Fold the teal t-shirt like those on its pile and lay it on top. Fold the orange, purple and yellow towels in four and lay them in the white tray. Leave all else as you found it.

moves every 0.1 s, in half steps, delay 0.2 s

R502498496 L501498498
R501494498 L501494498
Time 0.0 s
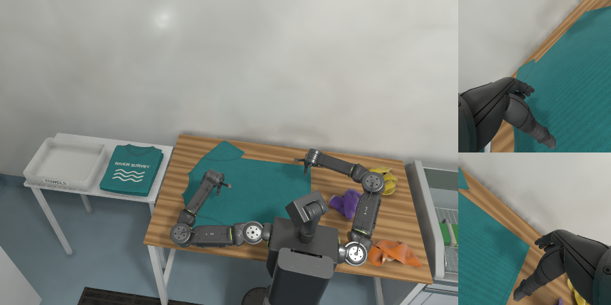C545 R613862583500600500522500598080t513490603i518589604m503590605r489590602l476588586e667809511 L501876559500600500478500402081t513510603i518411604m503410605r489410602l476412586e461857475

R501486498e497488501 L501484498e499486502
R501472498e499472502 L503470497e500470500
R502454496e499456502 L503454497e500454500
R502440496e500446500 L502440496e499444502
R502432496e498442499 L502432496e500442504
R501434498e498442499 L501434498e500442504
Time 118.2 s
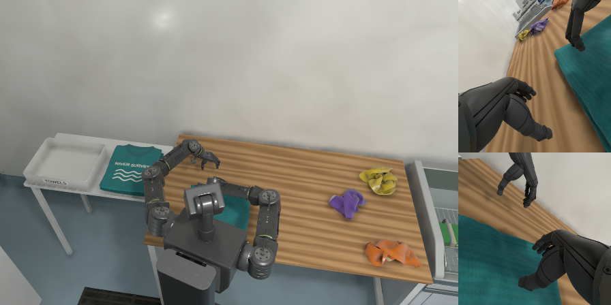C545 R502885557501600502547498588056t513505605i518574605m503574605r490574602l476576591e553825495 L487885599502600500401502484066t512500604i518421605m503421605r490421602l477421590e422836535

hold
hold
B495505495
B486514485
B476525475
R493500495 B469534467
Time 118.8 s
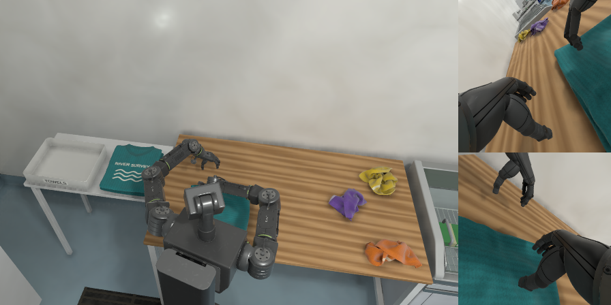C545 R503885557501600501549498587056t513505605i518574605m503574605r490574602l476576591e552824495 L488885599502600500401502485066t512500604i518421605m503421605r490421602l477421590e422836535

B463540460
B460542455
B460543454
B461542456
B464539460
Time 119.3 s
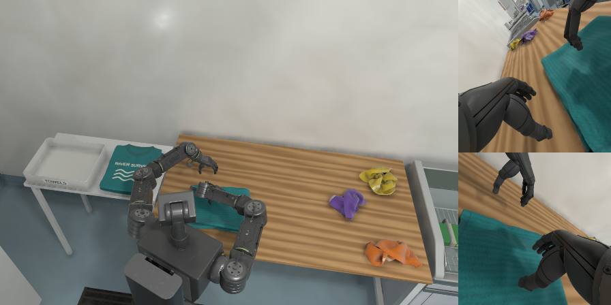C545 R494885545501600501560498580056t513505605i518574605m503574605r490574602l476576591e536824477 L484885589503600500400503498066t512500604i518421605m503421605r490421602l477421590e413836534

B470532467
B477524476
B486514485
B494507493
B495509493
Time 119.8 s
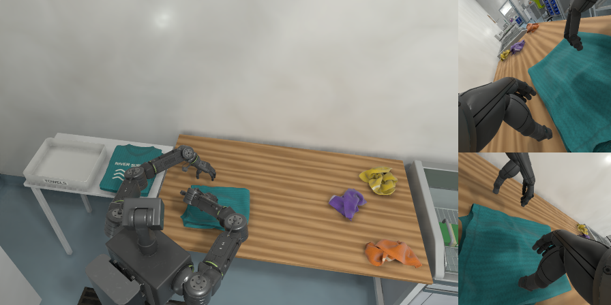C545 R485885535502600501570498571056t513505605i518574605m503574605r490574602l476576591e518824462 L481885580503600499401503511066t512500604i518421605m503421605r490421602l477421590e404836535

B490520485
B483533475
R486498498501500498500 B477544467
B473551463
B473553461
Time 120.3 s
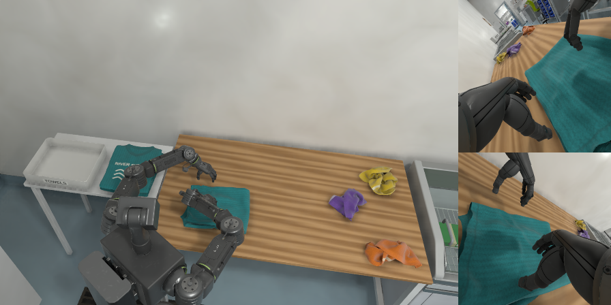C545 R483885533501600501574499567056t513505605i518574605m503574605r490574602l476576591e509824459 L482885578502600499401502517066t512500604i518421605m503421605r490421602l477421590e399836538

B474550462
B477545465
B481537472
B487525481
B493512491
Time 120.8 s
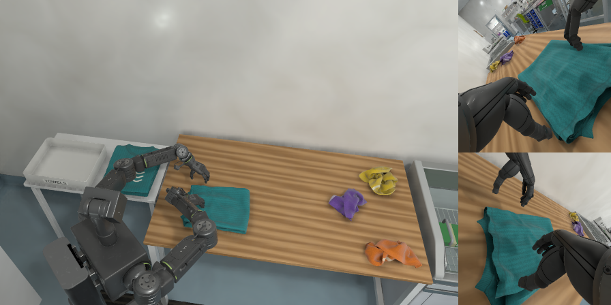C545 R468885533502600501583498556056t513505605i518574605m503574605r490574602l476576591e485824455 L473885578502600499405503530066t512500604i518421605m503421605r490421602l477421590e388836549

hold
hold
hold
hold
hold
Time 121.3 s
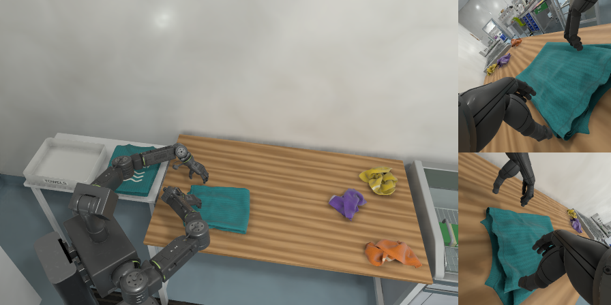C545 R465885533502600501585498553056t513505605i518574605m503574605r490574602l476576591e480824454 L472885577502600499406502534066t512500604i518421605m503421605r490421602l477421590e386836552

hold
hold
hold
hold
hold
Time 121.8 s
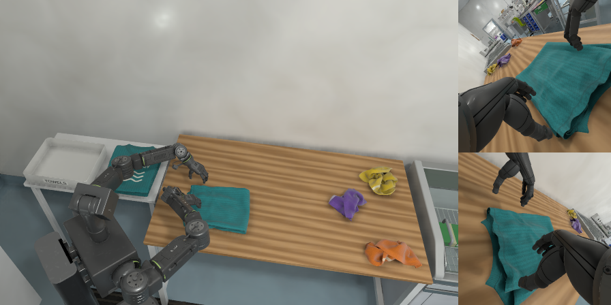C545 R464885533502600501585498553056t513505605i518574605m503574605r490574602l476576591e479824454 L471885578502600499406502534066t512500604i518421605m503421605r490421602l477421590e385836552

R498514499t500499500i500501500m500501500r500502500l500501500 L498514495t500499500i500501500m500501500r500501500l500501501
R499526502501500498500t500498500i500502500l500502499e493522501 L499526491501500498500t500497500i500502500r500503500
R500536504e488538504 L498536488t501486500i500507500m500504500
R500540504503500497500m500501500 L498540488499502497500t500498500i500501500m500501500
R498542504503502497500e487540501 L498542490t500487500i500507500m500505500
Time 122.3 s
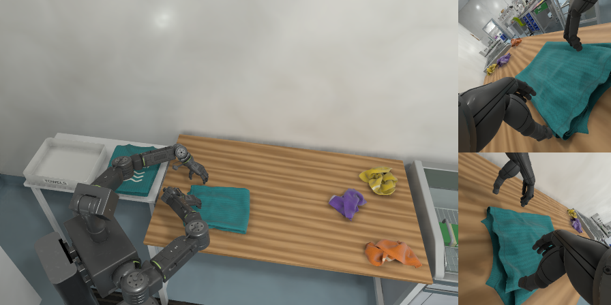C545 R465887533502600501585498553058t513504605i518574605m503575605r490575602l476577591e479825455 L472886577502600499406503534065t512499604i518422605m503422605r490422602l477422591e385837552

R498542504l500502499e485546500 L498542490499502497500t500505500i500499500m500501500
R498542504e483548499 L496542490t500504500
R498540504502500496500e482550497 L498540488499500497500m500499500
R499534502 L499534491
R498528499 L499526493
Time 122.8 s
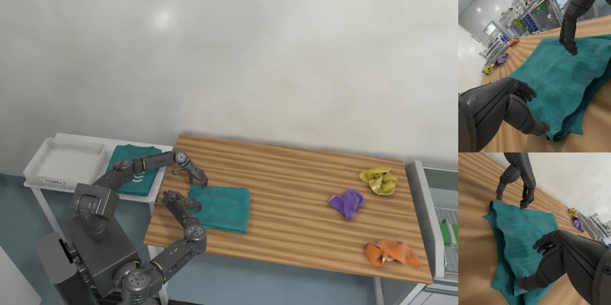C545 R464895535503600502585496552060t513503605i518576605m503575605r490576602l477574592e476835455 L471895576504600498406504535055t513493605i518426605m503425605r490424602l477422591e385841550

R500522500 L500520496
R499520497 L499518497
R499518497 L499518497
R499518497e493518497 L499518497
R501518498e491524496 L499518497
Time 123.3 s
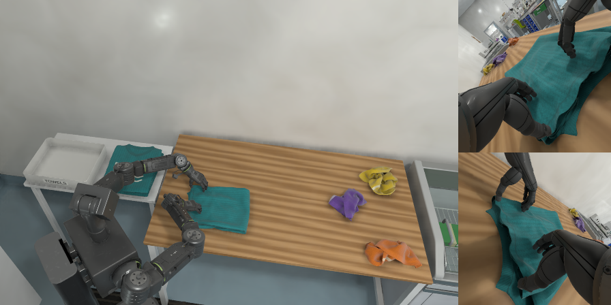C545 R464900536505600502585495553060t513503605i518576605m503575605r490576602l478574592e474840454 L471900575505600498406505535059t513496605i518425605m503425605r490424602l477422591e386844549

R499518497e492524494 L499516497
R499518497 L500516496
R499518497 L499516497
hold
L499510497
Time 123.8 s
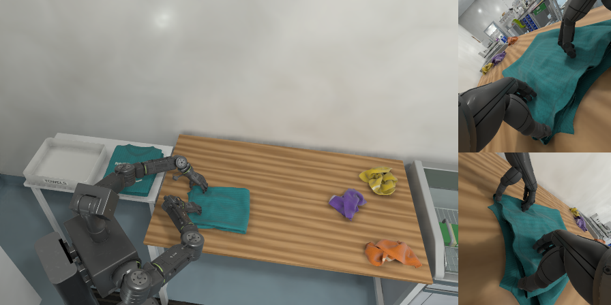C545 R464904536505600502585495553060t513503605i518576605m503576605r490576602l478574592e472844453 L471904575505600498406505535059t513496605i518425605m503425605r490424602l477422591e387845548

Lt500501500
hold
Lm501499501
hold
R501506498499500502500t500504500i500495500m500495500r500495500l499497500 Lt500496500i500505500m500505500r500505500l500508501
R503508499498500504500l499497500 L502510496501500503500
R504508500t500504500i500495500r500495500l499498500 L502510494i500505500m500505500r500505500
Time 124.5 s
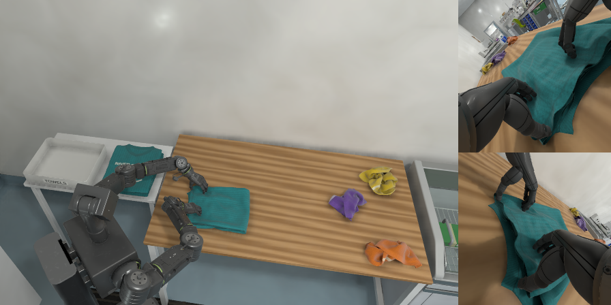C545 R464905536505600503585494553060t513503605i518576605m503576605r490576602l478574592e471845453 L471904575505600498406505535059t512497605i518425605m504425605r490424602l477423591e388846548

R504508500498500504500t500504500i500495500m500495501r500495500l500501499 L502510494t500495500i500505500m500505500r500505500l500505500
R504508500t500504500i500495500m500495501r500495500l500502498 L502510494i500505500m500505500r500505500l500505500
R504508500t500504500i500495500r500495500l499503498 L503510497i500505500m500505500r500505500l500505500
R504508500t500504500i500495500m500495500r500495500l499506498 L503510497t501495500i500505500m500505500r500505500l500505500
Rt500504500i500495500m500495500r500495500 L503510497t501495500i500505500m500505500r500505500l500505500
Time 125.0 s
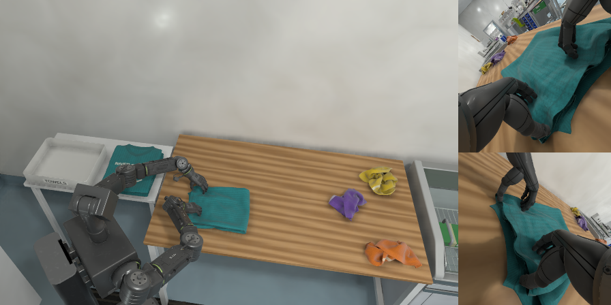C545 R465905536504600502585495553050t513509605i518570605m503572605r490568602l478569593e471845454 L472904575504600498406505534052t512495604i518430605m503430605r490432602l477434592e389845547

R504508500t500504500i500495500r500495500 L503510497t501495500i500505500m500505500r500505500l500505500
Rt500504500i500495500m500495501r500495500 L502510496t501494500i500505500m500505500r500505500l500505500
R504508500t500504500i500495500r500495500 L502510496i500505500m500505500r500505500l500505500
Rt500504500i500495500m500496501r500495500 L502510496t500494500i500505500m500505500r500505500l500505500
R504508502t500504500i500495500m500495500r500495500 L503510497t500494500i500505500r500505500l500505500
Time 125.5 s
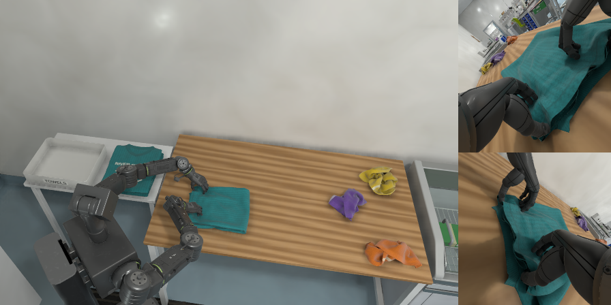C545 R466905536504600502585495553042t513513605i518567605m503568605r490562602l477575591e471845454 L473904574504600498406505535047t512493604i518433605m503434605r490438602l477440592e390845547

Rt500504500i500495500r500495500 L503510497t500494500i500505500m500505500r500506500l500505500
R504508500t500504500i500495500m500495500r500494500 L503510497t500493500i500505500r500506500l500505500
R504508500t500504500i500494500r500494500 L503510497i500505500m500505500r500506500l500505500
Rt500505500i500494500m500496501r500494500 L502510496t500493500i500506500m500505500r500506499l500505500
R503508499t500505500i500494500m500496501r500494499 L502510496t500493500i500506500r500507499l500505500
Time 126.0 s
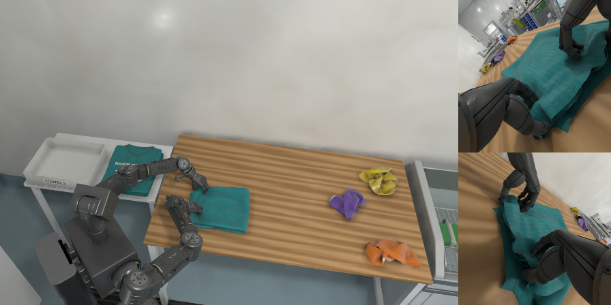C545 R467905537504600503585495553031t513518605i518562606m503563605r490555603l477575591e471845454 L474904574504600498406505534039t512490604i518438606m503439605r490445603l477449592e391845547

R503510499t500505500i500493500m500496501r500493499 L502510496t500493500i500506500m500505500r500507499l500505500
R504510500t500505499i500493499m500495500r500493499 L503512497t500493500i500507500m500505500l501506500
Ri500492499m500495500 L503512497t500492500i500507499m500505500r500506500l501506500
R503510499t499505499i500492499m500495500r500494500 L503512497t500497500i500508499m500505500r500506500
R502510501t499503500m500496500r500494500 Li500508499m500505500r500506500
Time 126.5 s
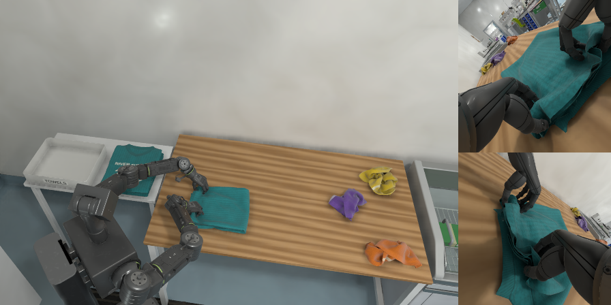C545 R468905538504600502585495553019t513525605i518556606m503557605r489547602l477575591e471845454 L475904573504600498406505535031t513487605i518443606m503445605r489452602l477456592e392845546

Ri500494500m500496501r500494500 Lm500505500r500507499
Rt500503501i500494500m500496501r500494499 Li500507500m501505500r500507499
Rt500504500i500493499m500496500 Li500507500m501505500
Rt500505500i500492499m500495500 Li500508500m500506500r501504499
Rt500507499i500497499m500495500 Li500502499m500506500
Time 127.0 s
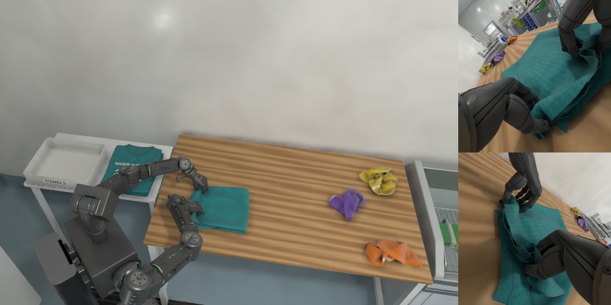C545 R469905538504600502585495553010t513528605i518550606m503551605r489541603l477575591e471845454 L476904573504600498406505535026t513489605i518449606m503450606r488459603l477460592e392845546

Li500501498m500506499
Rt500508499 Lt500485498i499510497m500504498
Rt500508497i499493498m500498499r501501500l500498500 L496514500501500503500t501472494i499516494m501507496
Rt502520492i499486496m500495498l500498501 Lt503462488i498522491m501509495
Rt504531484i498480492m501491496l500497501 Lt503463486i498522490m501509496
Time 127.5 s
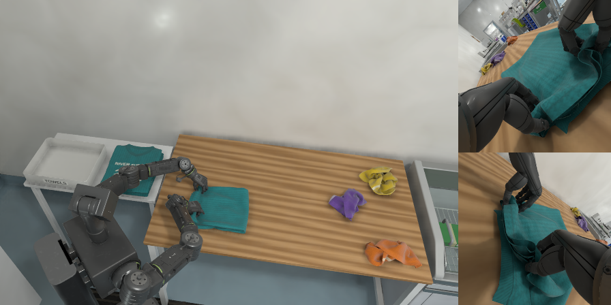C545 R469905538504600502585495553005t513530606i518548606m503548605r489539603l477575591e471845454 L476904573504600498406505535020t513486605i518453606m503454606r489461603l477460592e392845546

Rt504532482i498479490m501491496r500499499l500497501 Lm500507497r502506497
Rl500499500 Lt502467486i497521490m500508497
Li497521489m500509497
R499510497 Lt502466485i497521489r501504497
R500506496l501500500 L498508499t503465485m501509496
R500500496 L498502499
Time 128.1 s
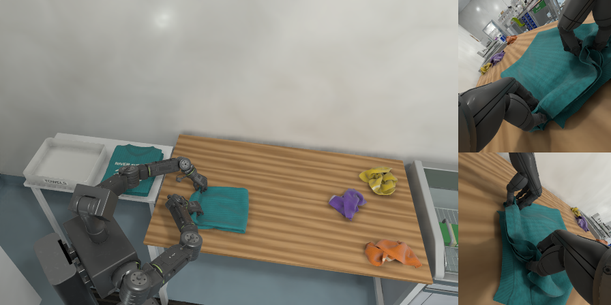C545 R468905538504600502585495553001t513533604i518547606m504546604r489541603l476572592e471845454 L476904573504600499406504535007t514478604i518458605m503459604r490462602l477460592e393845546

R499494497 L498498499r500502499
R499490497 L498494499t502464484m502508496r500501499
R500486496 L496490498
R500484496 L496486498m502509496
R500484496 L497484497
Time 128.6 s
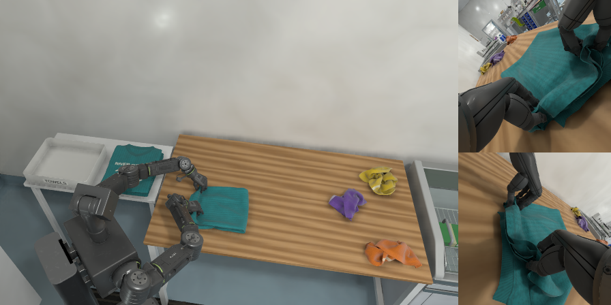C545 R468904538503600502585496553001t513533604i518547606m504546605r489542603l477572592e471844454 L476904573503600499406504535006t515478604i518458605m503460604r490463601l477460592e392845547

R501484498 L499482497
R501478498498500504500 L502476496501500503500
R503470497498496506500 L503470497
R506464496496496505500 L505464498502500505500r500501500
R506460496496494505500e518468499 L506460496503500508500
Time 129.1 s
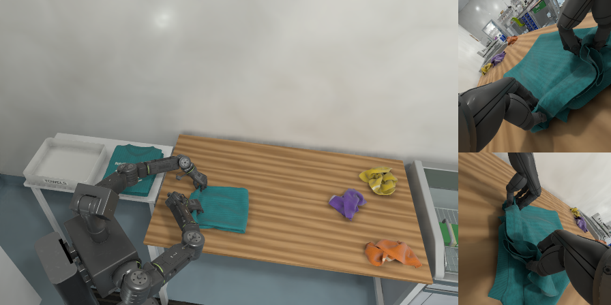C545 R468900538503600502585497553001t513533604i518547606m504547605r489542603l477572592e473843454 L476900573503600499406503535005t515477604i518458606m502460605r490463601l477460592e390843548

R506460496495494507500 L506460496503500508500
R505460498497494507500e517462501 L506458496503500508500
R507460499497494507500e516458502 L504460495503500508500
R505462498497494507500e514460502 L506462496
R504474495 L504474495502500505500
